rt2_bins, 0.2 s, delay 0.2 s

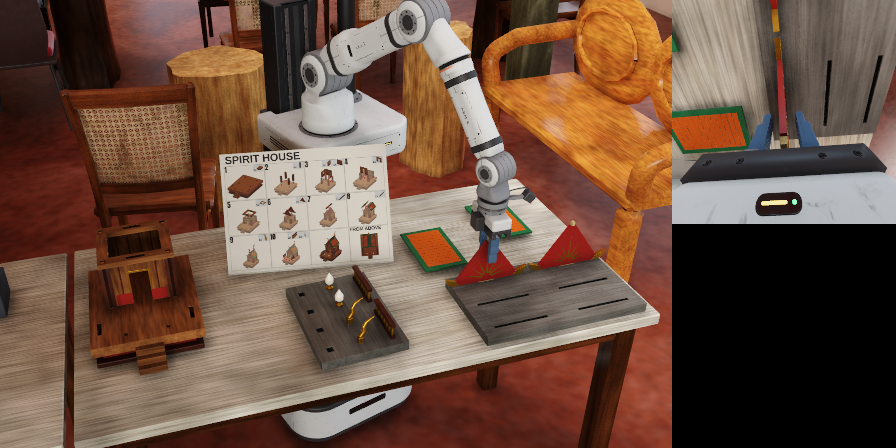R 635 87 99, 1 0 -100, 96 -27 1, 32. Base. Camera 1730 -994 1105, -73 44 -52, 53 85 -2

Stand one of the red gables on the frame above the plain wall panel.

0 128 128 128 128 128 128 255 128 128 128
